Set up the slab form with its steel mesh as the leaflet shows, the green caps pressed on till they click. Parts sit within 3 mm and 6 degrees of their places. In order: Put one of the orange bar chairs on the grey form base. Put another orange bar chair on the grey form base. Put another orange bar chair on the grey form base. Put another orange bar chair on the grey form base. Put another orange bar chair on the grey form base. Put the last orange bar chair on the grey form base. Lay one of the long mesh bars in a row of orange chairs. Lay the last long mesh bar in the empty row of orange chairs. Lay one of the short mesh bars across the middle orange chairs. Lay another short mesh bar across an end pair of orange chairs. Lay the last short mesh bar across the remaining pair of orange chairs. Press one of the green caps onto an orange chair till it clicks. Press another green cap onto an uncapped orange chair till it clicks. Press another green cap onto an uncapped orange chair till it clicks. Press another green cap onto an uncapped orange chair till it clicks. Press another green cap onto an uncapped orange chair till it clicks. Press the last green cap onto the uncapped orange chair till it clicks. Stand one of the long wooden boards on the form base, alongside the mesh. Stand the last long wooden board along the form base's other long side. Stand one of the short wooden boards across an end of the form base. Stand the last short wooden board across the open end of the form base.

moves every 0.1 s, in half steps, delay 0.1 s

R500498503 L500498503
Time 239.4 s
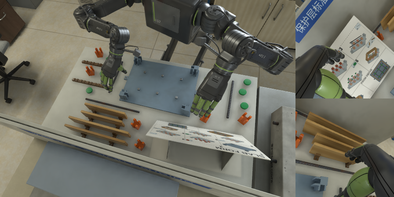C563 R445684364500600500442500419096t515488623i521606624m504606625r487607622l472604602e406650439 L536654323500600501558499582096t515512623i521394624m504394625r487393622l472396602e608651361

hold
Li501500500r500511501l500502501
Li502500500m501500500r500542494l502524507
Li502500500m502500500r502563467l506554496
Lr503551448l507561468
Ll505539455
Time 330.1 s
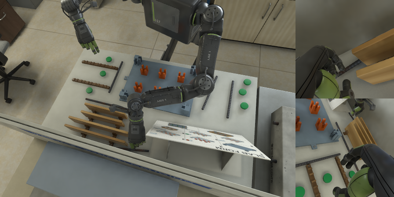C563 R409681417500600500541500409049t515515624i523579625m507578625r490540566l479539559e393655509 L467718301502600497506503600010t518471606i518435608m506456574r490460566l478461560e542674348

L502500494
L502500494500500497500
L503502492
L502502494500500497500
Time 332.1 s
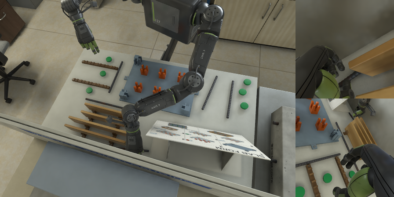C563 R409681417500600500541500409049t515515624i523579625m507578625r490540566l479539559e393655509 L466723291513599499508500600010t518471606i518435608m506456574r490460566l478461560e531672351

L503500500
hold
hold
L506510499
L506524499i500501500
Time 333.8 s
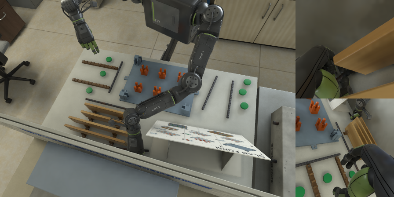C563 R409681417500600500541500409049t515515624i523579625m507578625r490540566l479539559e393655509 L466731290513599498508501600000t518465605i519443607m506457572r490460564l479461557e530676353

L502486501m500500497r500500497l501499498
L503482500m500500497r500500497l500500498
Lt502485492m500500497l500500498
Li503515490m500500497r500499497l500500498
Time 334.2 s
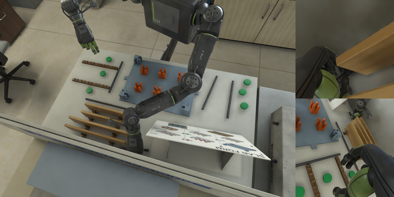C563 R409681417500600500541500409049t515515624i523579625m507578625r490540566l479539559e393655509 L466729290513599499509500600000t518464606i519443608m506457568r490460560l479460555e530675352

L503496502
Lm500500497l500499498
Lm500499498r499499498
hold
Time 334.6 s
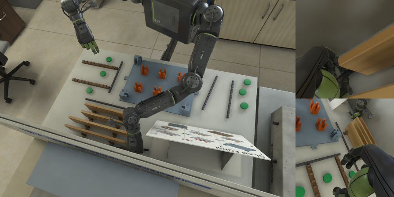C563 R409681417500600500541500409049t515515624i523579625m507578625r490540566l479539559e393655509 L466729291513599499509500600000t518464606i519443608m506457565r490459558l479460552e531675352

L507496500500500497500t502487492i503514491m500499499r499499499l500499499
L512496501499498494500t501487493r500498499
L520496500498496489500i503513491e497488500
L532496501499496482500i503513492
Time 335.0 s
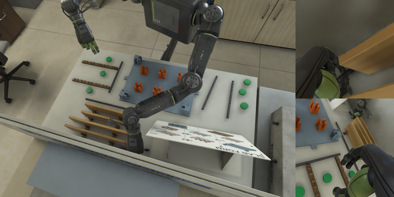C563 R409681417500600500541500409049t515515624i523579625m507578625r490540566l479539559e393655509 L467729290515599498508500600000t518464606i518443608m506455563r490458556l478459551e531675352

L544496500500496476500t502488494
L555496503500494473500
L560496506499492474500
L559498508499492477500
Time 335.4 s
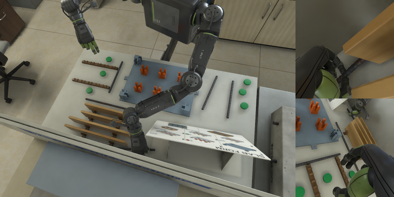C563 R409681417500600500541500409049t515515624i523579625m507578625r490540566l479539559e393655509 L476728291531595499505500600000t518464606i518443608m506455563r490457556l478459551e531673352

L551500508500494483500
L543500506499496487500
L531502505500496490500
L519504504
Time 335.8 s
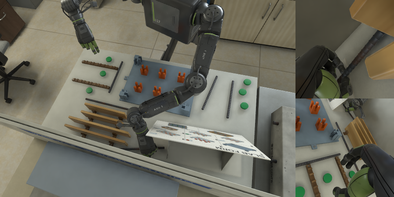C563 R409681417500600500541500409049t515515624i523579625m507578625r490540566l479539559e393655509 L487728292543590499500501600001t518465606i518443608m506455563r490457556l478459551e536674350

L508504503
L504504501t501491496i502510494
L502502501t500497498i501504498
Lt500501500i500499500
